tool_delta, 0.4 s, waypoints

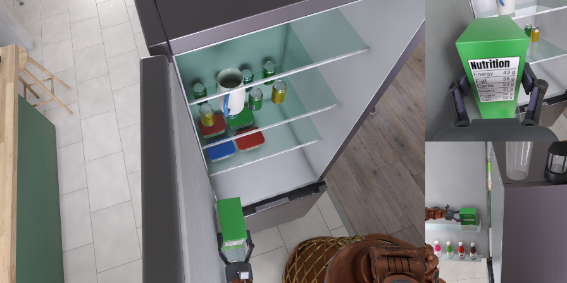R -24 919 152, -11 8 99, 99 11 11, 74. Camera 2181, -8 89 46, 100 9 0

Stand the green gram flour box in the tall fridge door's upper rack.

R503501463
